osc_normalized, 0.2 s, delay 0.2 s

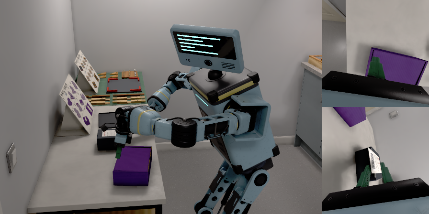R 500 -310 85, 86 49 -17, 20 -1 98, 30. L 582 107 149, 20 -7 -98, -29 -96 1, 0. Base. Camera 761 1591 969, -23 -90 -37, -97 25 -1

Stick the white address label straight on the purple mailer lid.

[0.003, 0.001, 0.000, -0.002, 0.004, 0.000, 1.00, 0.000, 0.000, 0.000, 0.000, 0.000, 0.000, 0.99, 0.000, 0.000, 0.000]
